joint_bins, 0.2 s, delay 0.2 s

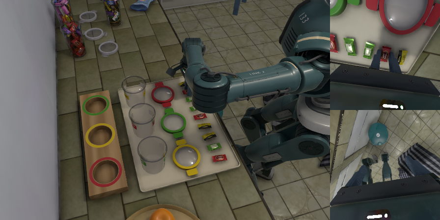R joints 109 52 -90 120 -72 97 -111, 371 -190 194, 0 0 -100, 0 -100 0, 110. L joints 96 50 -110 113 -92 75 -74, 413 211 16, -1 1 -100, 70 -72 -1, 22. Torso joints 373. Base. Camera 146 897 772, 31 -56 -77, -88 -48 0

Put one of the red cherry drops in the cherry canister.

128 128 128 128 128 128 128 255 138 135 134 130 138 140 121 33 128 128 128 128
